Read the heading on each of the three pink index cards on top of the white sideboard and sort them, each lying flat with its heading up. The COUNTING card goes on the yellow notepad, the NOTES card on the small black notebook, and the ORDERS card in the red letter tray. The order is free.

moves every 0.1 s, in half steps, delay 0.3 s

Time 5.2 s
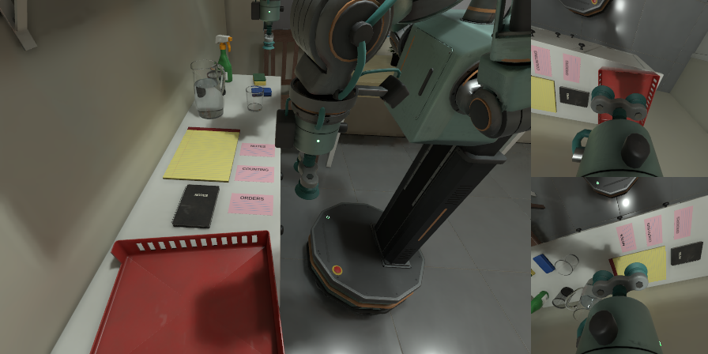C544 R505549434500600499495499400040e563484476 L516559311499600500494500400040e575471352

hold
R509500508 L499508511
R520500523 L496520528
R537500542 L495538552
R554500560 L493554573
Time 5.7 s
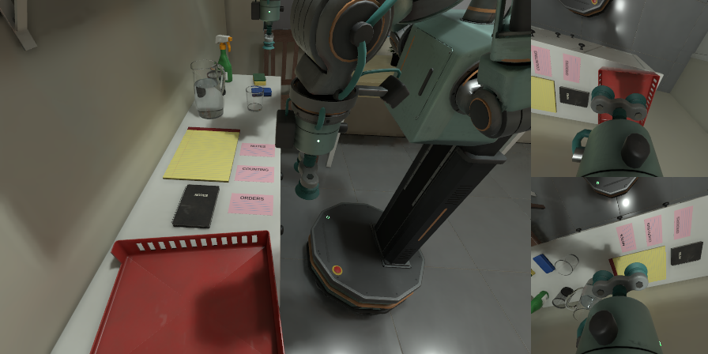C544 R505549434500600499496499400040e563484476 L516559311499600500494500400040e576471352

R562500571 L492564587
R567500574 L491566590
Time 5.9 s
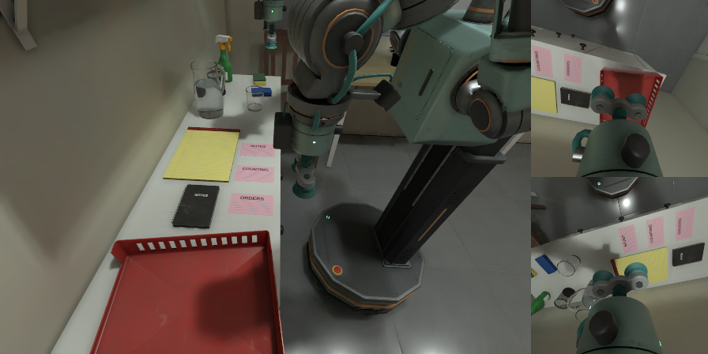C544 R508549436500600499495499400040e564483479 L515562314499600500494500400040e575471353

R570498575 L490568589
R569498573 L489568587500500500500
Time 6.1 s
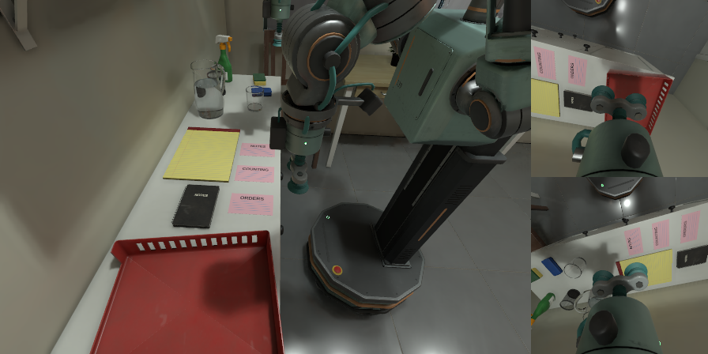C544 R516550445500600499495499400040e569481492 L514570325500600500494500400040e572473359

R568500572 L490568589
R565500571e550508575 L490568589
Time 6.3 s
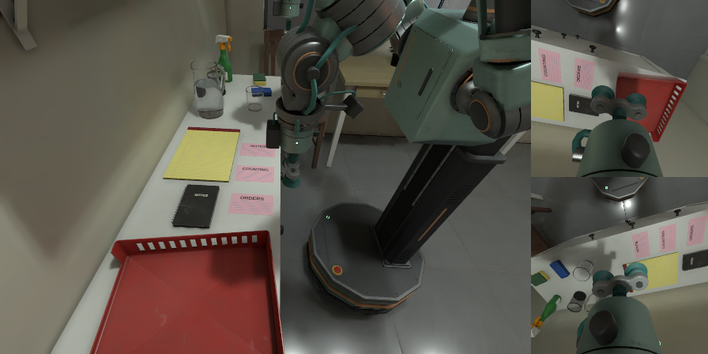C544 R521549451499600499495499400040e572480497 L514575332500600500494500400040e570474361

R555500561e542510561 L488568590e471528525
R539500544e532508541 L488570590e469526506
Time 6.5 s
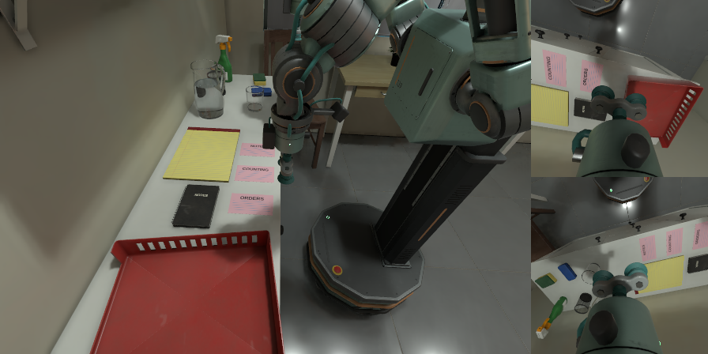C544 R530549461499600499496499400040e580480511 L512585344500600500494500400040e566479368

R523500523502500499500 L489570587e468530507
R508500507 L489570584500500500500e465536510
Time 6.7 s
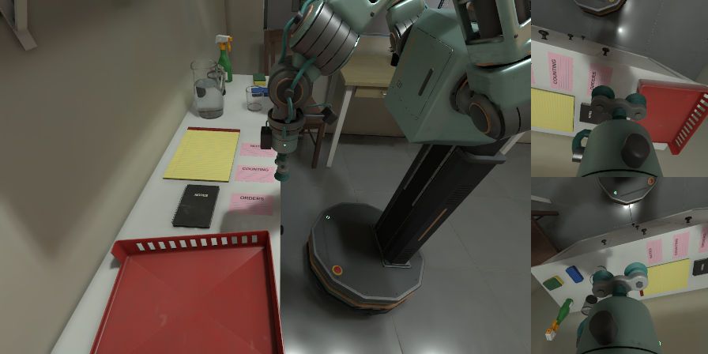C544 R535549466499600499496499400040e583481515 L511590351500600500494500400040e564480370

L489570587e462540509
L488568590e459546506
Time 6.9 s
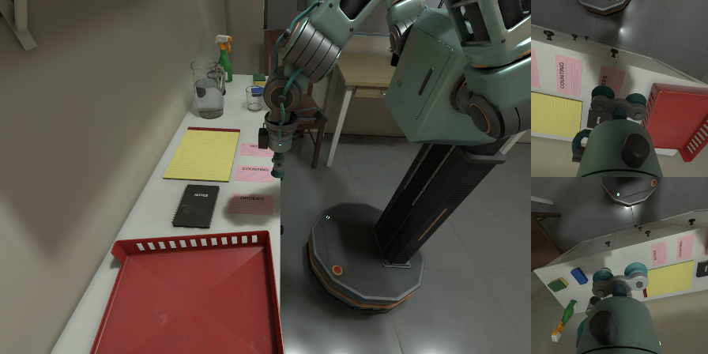C544 R538549470499600499495499400040e587482520 L510598361500600500494500400040e561483371

L488568590e459550516
L489566587e461554518
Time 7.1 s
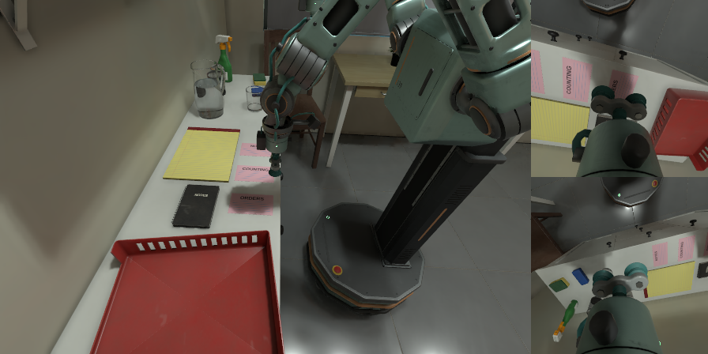C544 R539549471499600500496500400040e588482521 L509605370500600500495500400040e557487372

L493556573e467550513
L494542555e474540502
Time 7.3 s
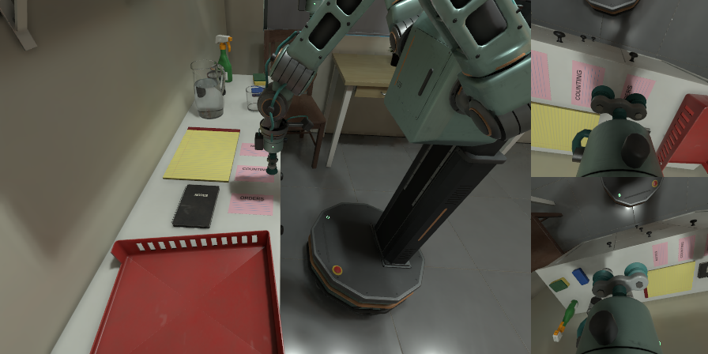C544 R539549471500600500495500400040e588482521 L508612380500600500495500400040e553492373

L496524531e483524498
L499508511
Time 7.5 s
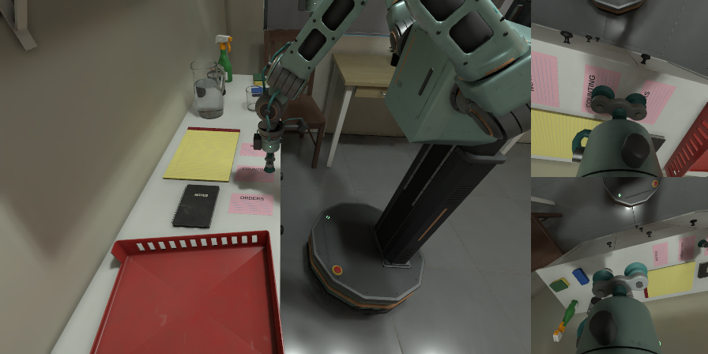C544 R539550471500600500495500400040e588482521 L507620390500600500495500400040e547500376

hold
hold
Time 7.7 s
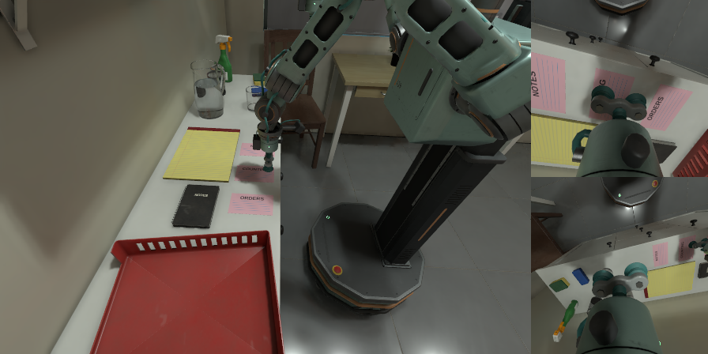C544 R539549471500600500495500400040e588482521 L506623394500600500495500400040e546502376

L500502500500500500460
L500516503
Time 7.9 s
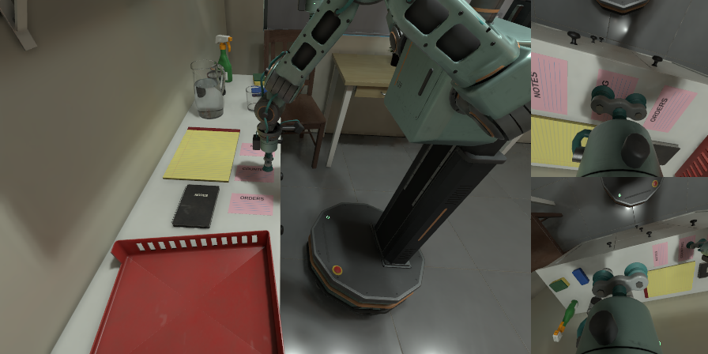C544 R539549471500600500495500400040e588482521 L506624395500600500495500400040e545504376

L499532506
L499548506
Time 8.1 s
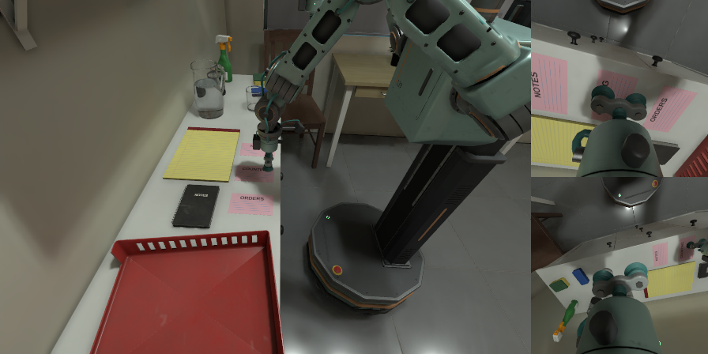C544 R539549471500600500495500400040e588482521 L506623395500600500495500400040e545504376

L499554506
L501548504
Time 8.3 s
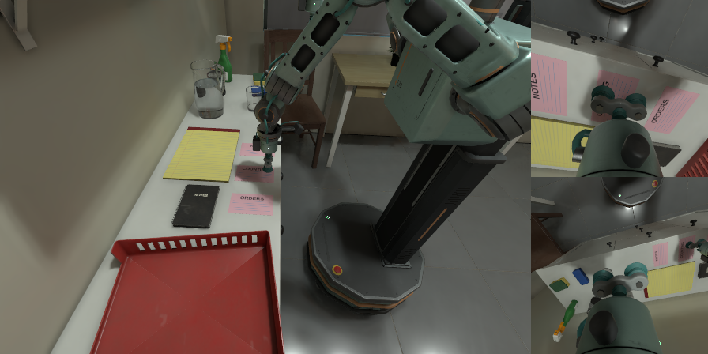C544 R539549471500600500495500400040e588482521 L506626395500600500495500400000e544505376

L501534502
L500516500
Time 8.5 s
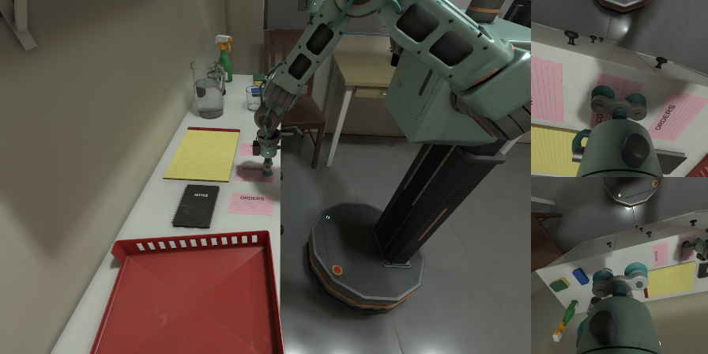C544 R539549471500600500495500400040e588482521 L506631396500600500495500400000e542508377

L499502498
L499492498
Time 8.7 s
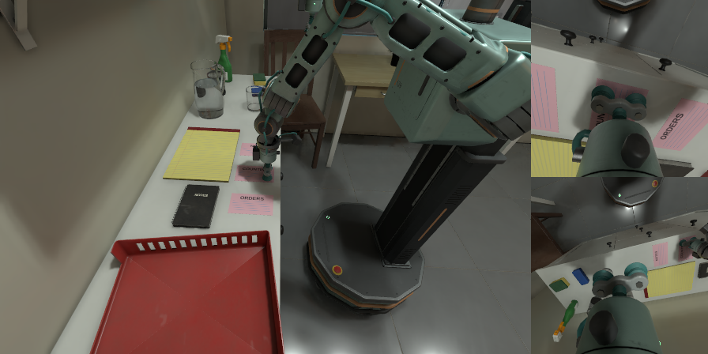C544 R539549471500600500495500400040e588482521 L506636396500600500495500400000e540513378

L499478498
L500460500
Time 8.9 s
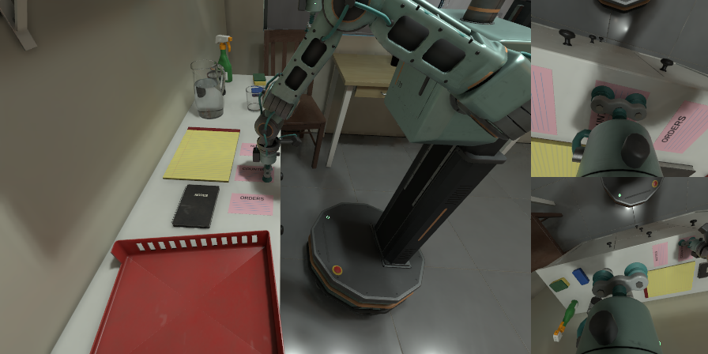C544 R539549471500600500495500400040e588482521 L506636396500600500495500400000e540514378

L503450500
L503456500
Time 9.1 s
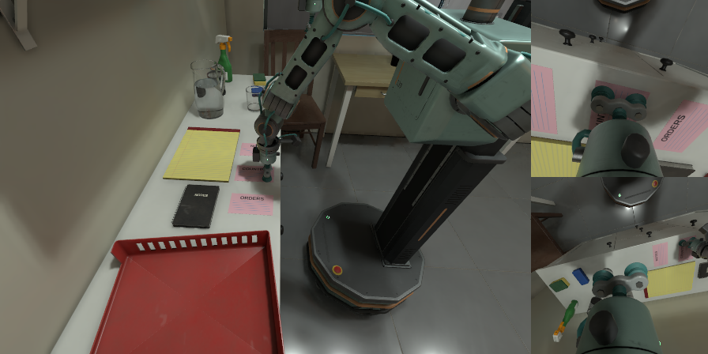C544 R539550471500600500495500400040e588482521 L506636396500600500495500400000e540514378

L500468500
L498484501
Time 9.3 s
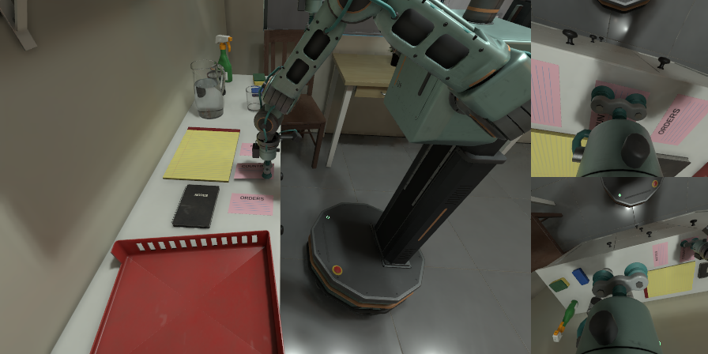C544 R539549471500600500495500400040e588482521 L506631396500600500495500400000e541511378

L500494500
hold
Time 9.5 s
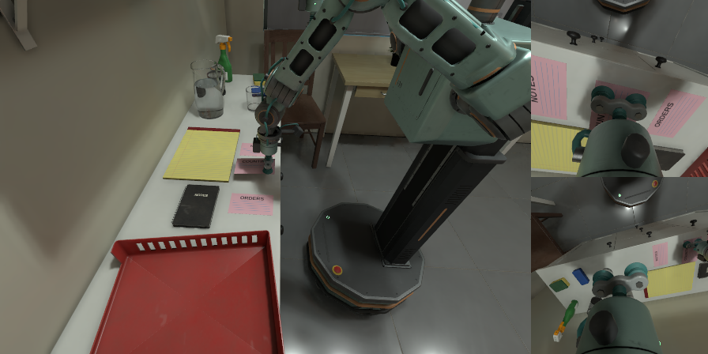C544 R539549471500600500495500400040e588482521 L506627396500600500495500400000e543507377

hold
L480500507
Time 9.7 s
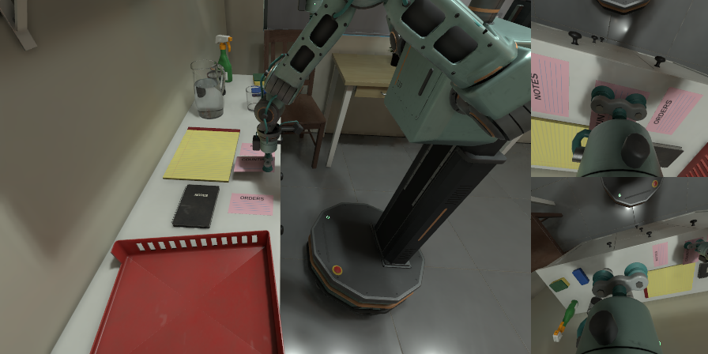C544 R539549471500600500495500400040e588482521 L506625396500600500495500400000e544505377

L459498519
L435496530
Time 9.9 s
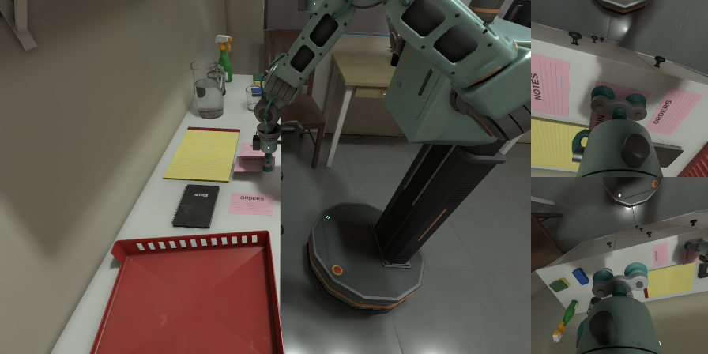C544 R539549471500600500495500400040e588482521 L506625396500600500495500400000e544505377

L419496539
L407496544
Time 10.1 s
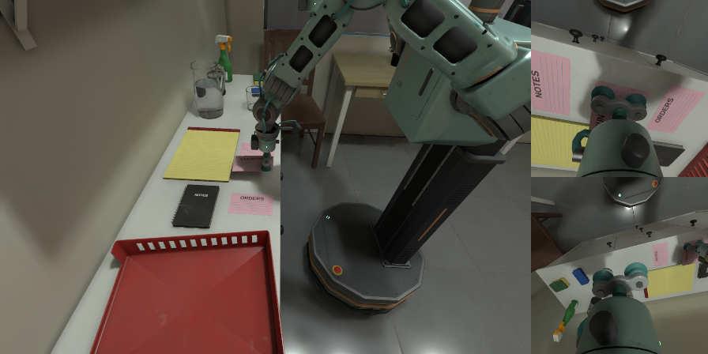C544 R539549471500600500495500400040e588482521 L504625397500600500495500400000e544506377

L403498547
L403504547
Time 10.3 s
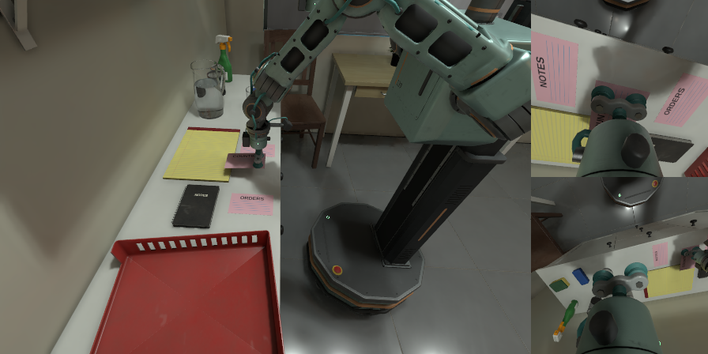C544 R539549471500600500495500400040e588482521 L494624402501600500495500400000e541511379

L406512545
L419530539
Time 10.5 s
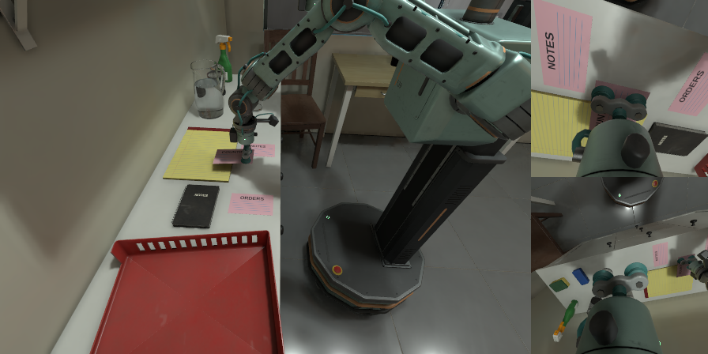C544 R539549471500600500495500400040e588482521 L486624405501600500495500400000e540515380

L439546529
L468548517
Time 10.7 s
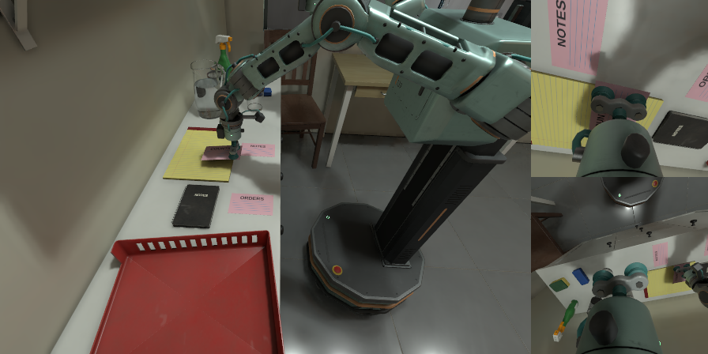C544 R539549471500600500495500400040e588482521 L476625410501600500495500400000e538524383

L489538506
L500522500
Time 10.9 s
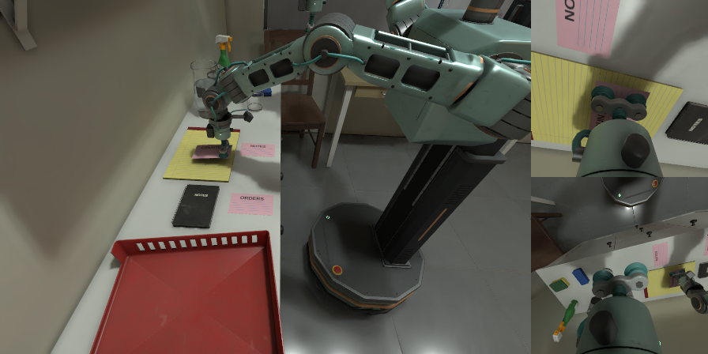C544 R539549471500600500495500400040e588482521 L468628414501600500495500400000e535536385

hold
hold
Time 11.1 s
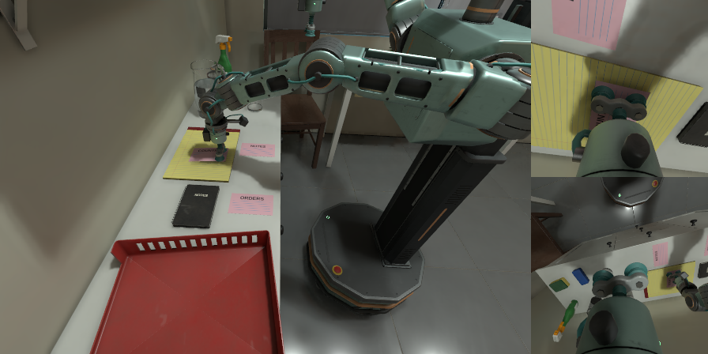C544 R538549471500600500495500400040e588482521 L466633415501600500495500400000e535547386

hold
L500502500500500500530
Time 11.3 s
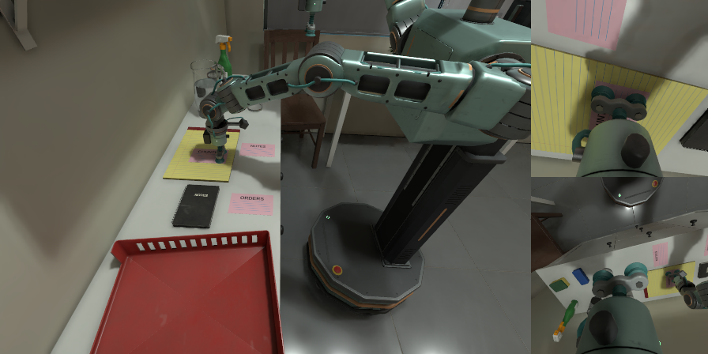C544 R539549471500600500495500400040e588482521 L466634415500600500495500400000e535549386

L500500500
hold
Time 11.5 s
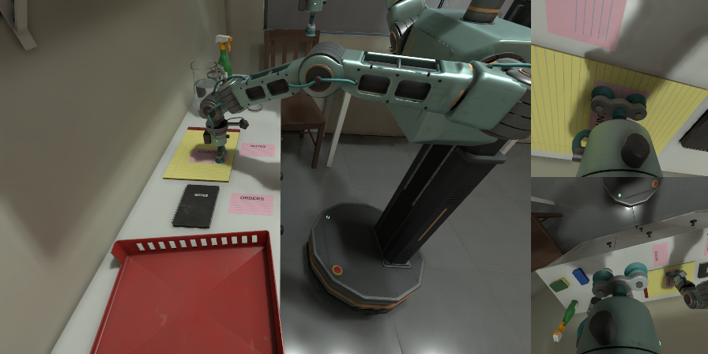C544 R539549471500600500495500400040e588482521 L466634415500600500495500400000e535549386

L500498500
L502482499
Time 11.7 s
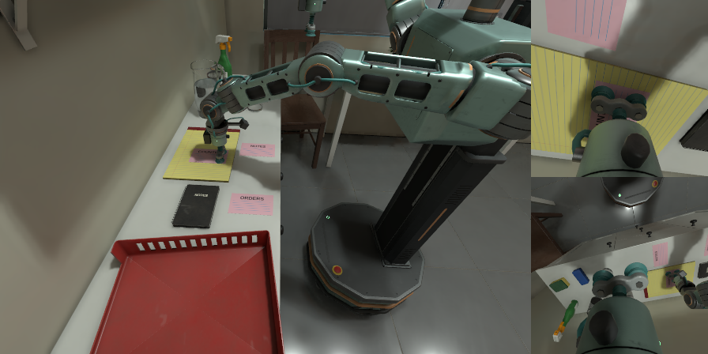C544 R539549471500600500495500400040e588482521 L466634415500600500495500400000e535549386

L508464501
L533452513
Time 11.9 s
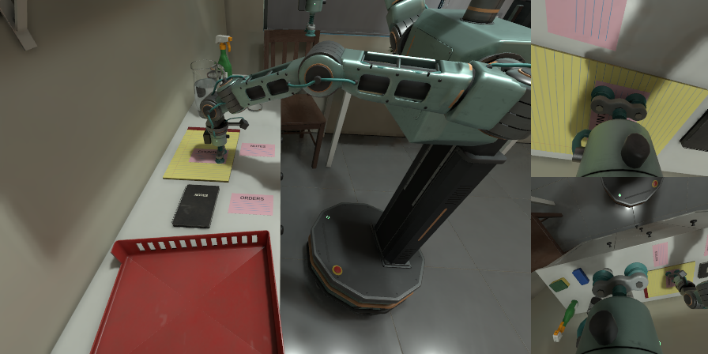C544 R539549471500600500495500400040e588482521 L466634415500600500495500400040e535549386

L561454524
L584468531
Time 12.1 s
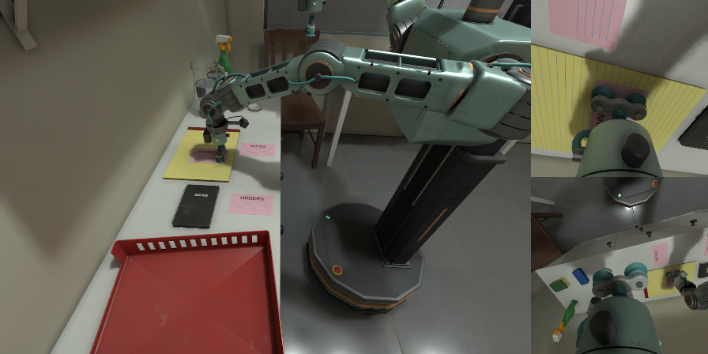C544 R539549471500600500495500400040e588482521 L466632415500600500495500400040e535547386

L592484535
L592496535e523442510
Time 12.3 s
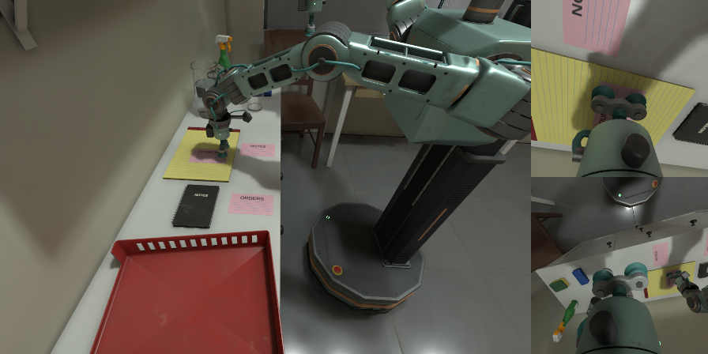C544 R539549471500600500495500400040e588482521 L472626418500600500495500400040e537534387

L586498532e514458499
L568498526e505474491
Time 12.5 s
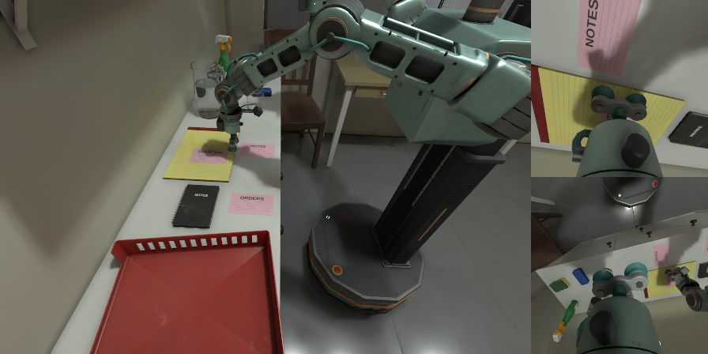C544 R539549471500600500495500400040e588482521 L480625421499600500495500400040e538529388

L549496518499502498500e501484489
L525496509
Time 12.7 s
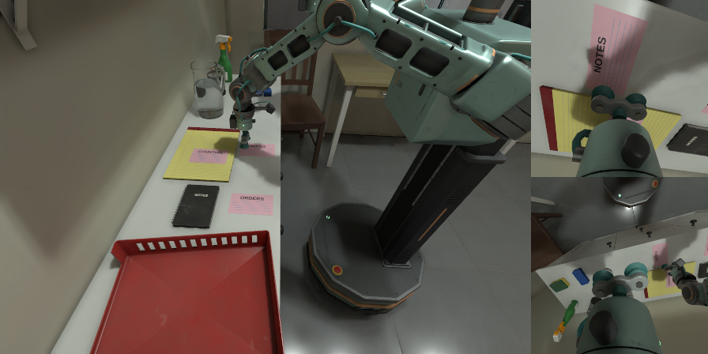C544 R539549471500600500495500400040e588482521 L489624424499600500495500400040e541522389

hold
hold
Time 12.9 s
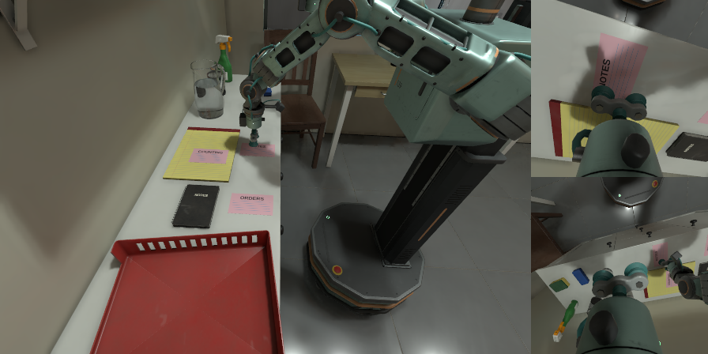C544 R539549471500600500495500400040e588482521 L496624427499600500495500400040e542519388

hold
L500516503500500500460
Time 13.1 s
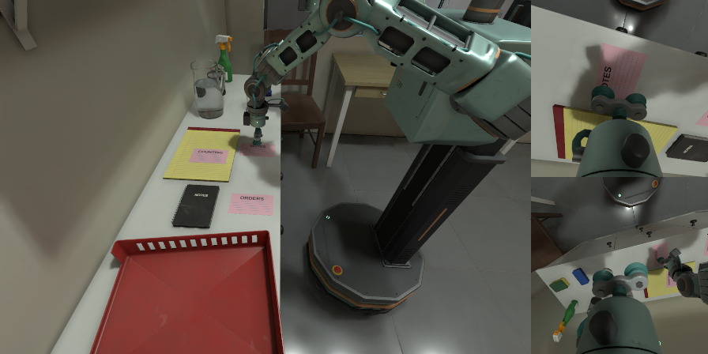C544 R539549471500600500495500400040e588482521 L498623427500600500494500400040e542518388

L500532507e490530503
L500548507e483546501
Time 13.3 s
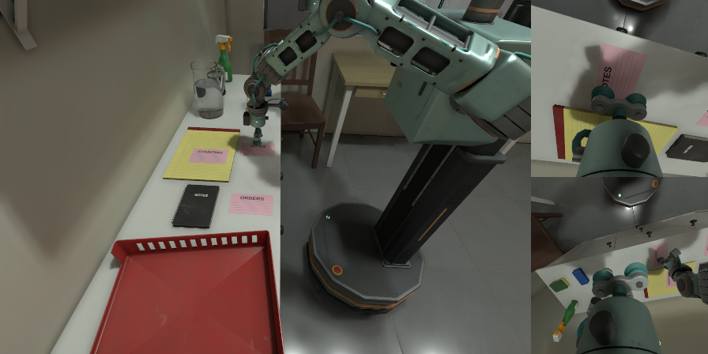C544 R539549471500600500495500400040e588482521 L497624427500600500494500400040e542518388

L499554506500498500500
L500548503
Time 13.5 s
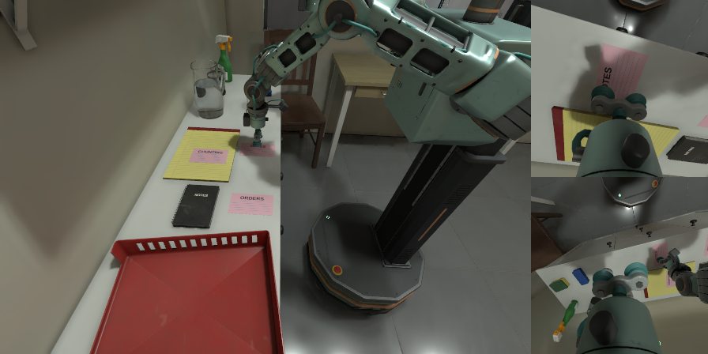C544 R539549471500600500495500400040e588482521 L498627428500600500494500400040e541521388

L501534502
L502516499
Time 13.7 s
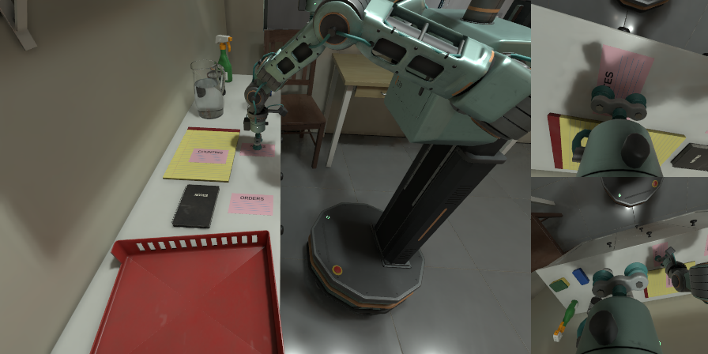C544 R539549471500600500495500400040e588482521 L497632429500600500495500400000e539526388

L500502500
L500492500
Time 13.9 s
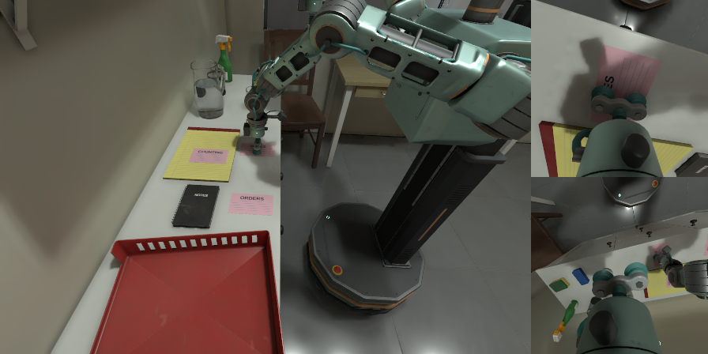C544 R539549471500600500495500400040e588482521 L497636429500600500495500400000e539528389

L500478500
L500460500
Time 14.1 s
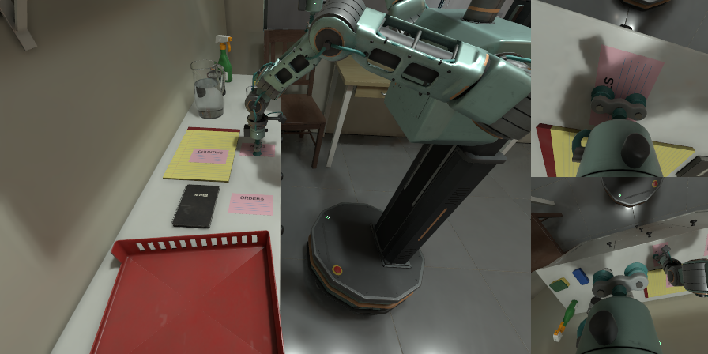C544 R539549471500600500495500400040e588482521 L497636429500600500495500400000e539529389

L502450499
L502456499
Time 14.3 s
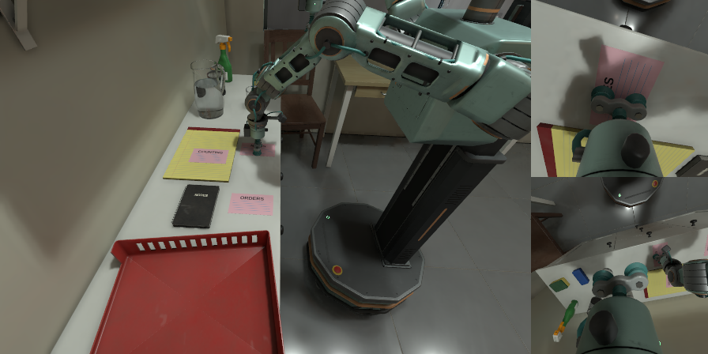C544 R539550471500600500495500400040e588482521 L497635429500600500495500400000e539529389

L500468500
L498484501
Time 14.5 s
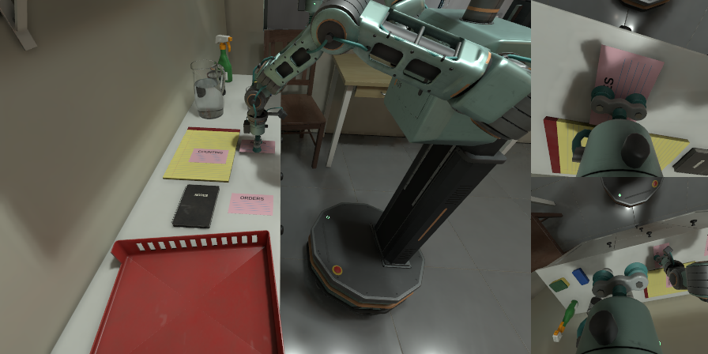C544 R539549471500600500495500400040e588482521 L497631429500600500495500400000e539526389

R500500500 L500494500
hold
